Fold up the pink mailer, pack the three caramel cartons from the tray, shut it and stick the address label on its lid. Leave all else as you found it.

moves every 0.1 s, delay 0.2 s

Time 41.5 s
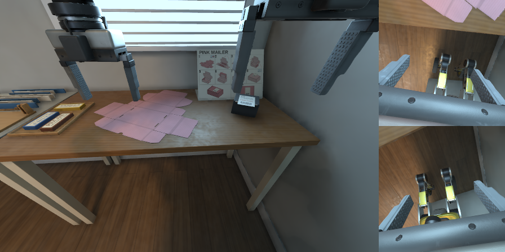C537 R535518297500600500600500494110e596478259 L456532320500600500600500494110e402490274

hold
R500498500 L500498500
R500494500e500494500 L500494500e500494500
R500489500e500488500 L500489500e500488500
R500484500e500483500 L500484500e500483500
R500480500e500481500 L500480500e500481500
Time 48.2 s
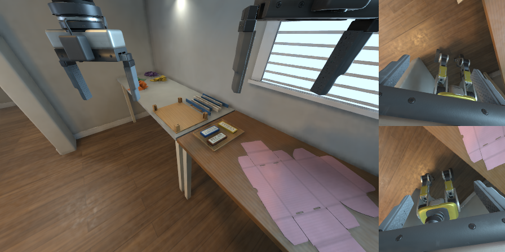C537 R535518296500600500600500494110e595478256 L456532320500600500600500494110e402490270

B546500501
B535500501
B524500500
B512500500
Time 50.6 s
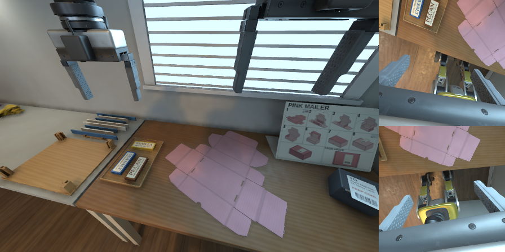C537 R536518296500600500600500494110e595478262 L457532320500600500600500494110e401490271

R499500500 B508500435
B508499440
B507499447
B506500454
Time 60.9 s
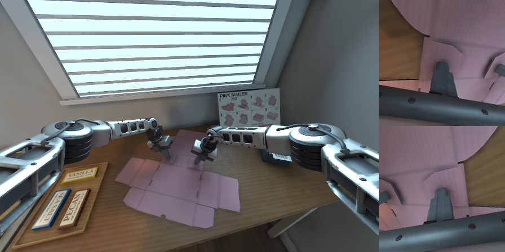C536 R510634352467594508591534478000e571550299 L475634360533594492592466478000e431552304

R502455495498500494500 L498454496502500506500
R500472478498500494500e507468501 L490471481501500506500
R499492459499500494500 L481492463501500505500
R503504450499500494500 L474504457501500505500
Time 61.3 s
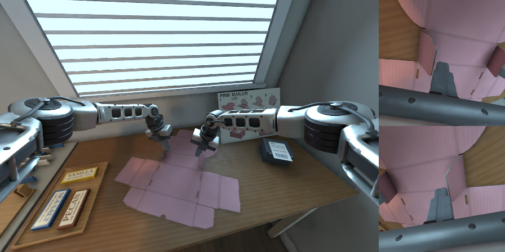C537 R511616349475596506594526478000e574538300 L475616358525597495594474477000e426538305

R509508450498500494500 L469508459501500505500e467486483
R515511452498500495500 L466512463501500506500e468493481
R518514453498500494500 L463514466501500506500e469504480
R518515453498500494500 L462515467500500506500e466510475
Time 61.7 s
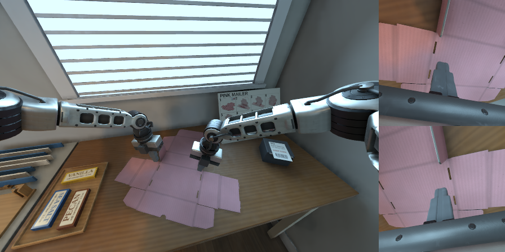C537 R514618328484599505596517477000e579528299 L463618340517599497596483477000e410529298

R519515454498500494500e512505496 L462515467500501506500e468510475
R519514454498500494500e515515496 L462514467501501506500e472510471
R519516454498500494500e514517496 L464515468501500507500e474512470
R514522460498500495500e509526497 L469522471501500506500e480515475
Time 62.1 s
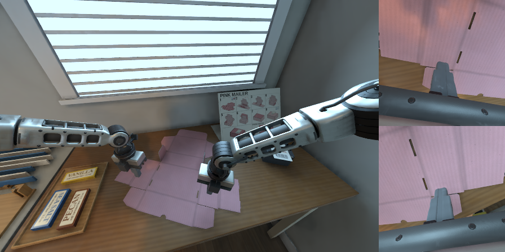C537 R522624307492600502597508477000e584526297 L446624325508600498597492476000e396532287

R509527468498500496500e504533498 L476527476501500504500e488513483
R504522482499500497500e500524499 L488522486e495509493
R500513495 L498514496
R496506501 L504507500
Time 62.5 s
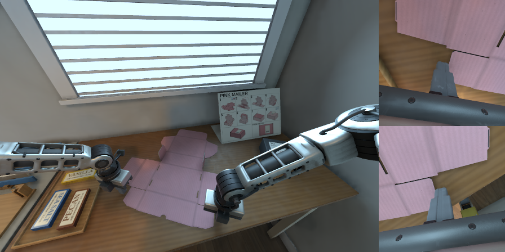C537 R528634291499600500597501477000e588537296 L433634313500600500597500477000e386538277

R495502502 L506502499
R496500501 L505500499
R498499500 L502499500
R498493500 L502493500
